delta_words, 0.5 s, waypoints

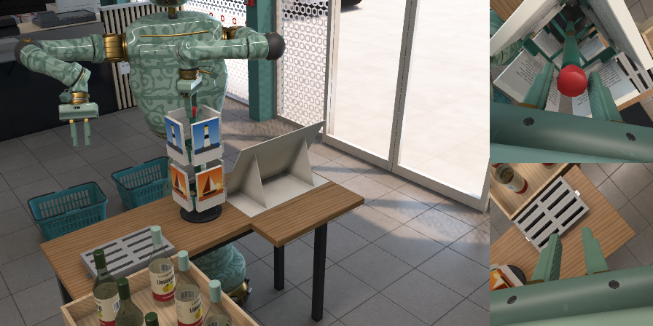R -532 627 1395, 6 88 -47, -99 -1 -13, 26. L -201 606 1578, -1 100 -1, -26 -1 -97, 42. Base. Camera 1772, -2 46 89, 100 3 0

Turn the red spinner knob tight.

L right 0 close 14 B500500500
